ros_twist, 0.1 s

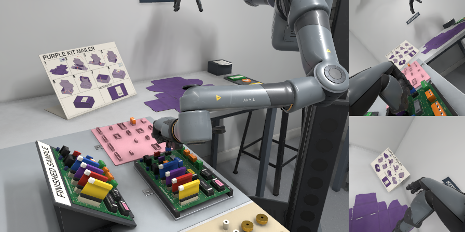R 507 -198 1239, 0 0 -100, 100 0 0, 96, tips 17 -13 122, 29 106 123, 6 107 125, -18 107 121. L 394 496 909, 28 -30 -91, -66 63 -40, 0, tips 24 -44 81, 24 -49 125, 6 -44 75, -13 -40 67. Base. Camera 159 1225 1342, 26 -88 -41, -96 -28 0

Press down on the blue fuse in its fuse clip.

right_twist: {linear: {x: 0.000, y: 0.000, z: 0.000}, angular: {x: 0.00, y: 0.00, z: 0.00}}
right_gripper: {position: 0.096}
right_thumb: {thumb_x: 0.000, thumb_y: 0.000, thumb_z: 0.000}
right_index: {index_x: 0.000, index_y: 0.000, index_z: 0.000}
right_middle: {middle_x: 0.000, middle_y: 0.000, middle_z: 0.000}
right_ring: {ring_x: 0.000, ring_y: 0.000, ring_z: 0.000}
left_twist: {linear: {x: 0.003, y: 0.005, z: -0.024}, angular: {x: 0.00, y: 0.00, z: 0.00}}
left_gripper: {position: 0.000}
left_thumb: {thumb_x: 0.000, thumb_y: 0.000, thumb_z: 0.000}
left_index: {index_x: 0.001, index_y: 0.011, index_z: -0.005}
left_middle: {middle_x: 0.000, middle_y: 0.000, middle_z: 0.000}
left_ring: {ring_x: 0.000, ring_y: 0.000, ring_z: 0.000}
cmd_vel: {linear: {x: 0.000, y: 0.000}, angular: {z: 0.00}}
